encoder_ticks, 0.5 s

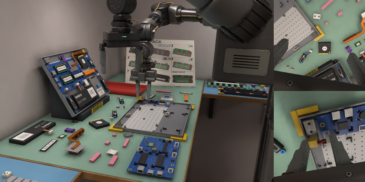R joints 93 22 -111 114 -70 -5 87, 446 -158 868, -1 1 -100, -100 -5 1, 39. L joints 125 25 -115 127 -64 20 143, 423 174 1053, 0 0 -100, 73 69 0, 110. Torso joints 742. Base. Camera 95 987 1222, 30 -91 -27, -95 -32 3
3107,2304,780,3344,1253,1990,3037,39,3467,2331,742,3489,1317,2274,3672,110,742,0,0,2048

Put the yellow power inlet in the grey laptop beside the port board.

3087,2306,773,3328,1265,1973,3015,34,3467,2330,742,3488,1317,2274,3671,110,742,0,0,2048
